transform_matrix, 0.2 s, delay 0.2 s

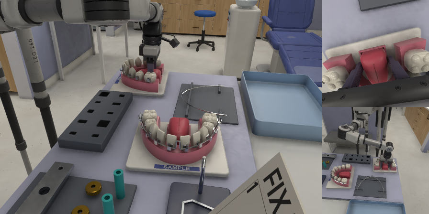R 489 386 35, -1 -2 -100, 41 -91 1, 61. Base. Camera 983 -380 414, -44 75 -49, 86 51 1
matrix: 0.913 0.408 -0.011 0.489 0.408 -0.913 -0.015 0.386 -0.016 0.009 -1.000 0.035; gripper: 0.061
base: 0.000 0.000 0.000

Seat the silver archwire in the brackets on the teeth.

matrix: 0.914 0.404 -0.011 0.489 0.404 -0.915 -0.015 0.386 -0.016 0.009 -1.000 0.065
